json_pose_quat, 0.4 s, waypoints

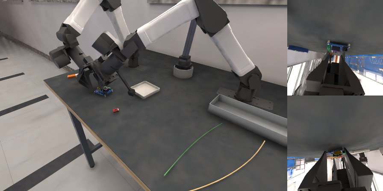R 379 -244 14, -5 74 -67, -100 -7 0, 54. L 371 -200 37, 5 -78 -62, 100 6 1, 31. Camera 718 297 360, -65 -52 -55, -61 79 -2
{"right": {"position": [0.379, -0.244, 0.014], "rotation": [0.277, -0.668, 0.624, 0.296], "gripper": 0.054}, "left": {"position": [0.371, -0.200, 0.037], "rotation": [0.321, 0.620, 0.652, -0.297], "gripper": 0.031}}

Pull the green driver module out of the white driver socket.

{"right": {"position": [0.379, -0.244, 0.013], "rotation": [0.276, -0.663, 0.630, 0.296], "gripper": 0.044}, "left": {"position": [0.372, -0.202, 0.036], "rotation": [0.324, 0.617, 0.652, -0.299]}}
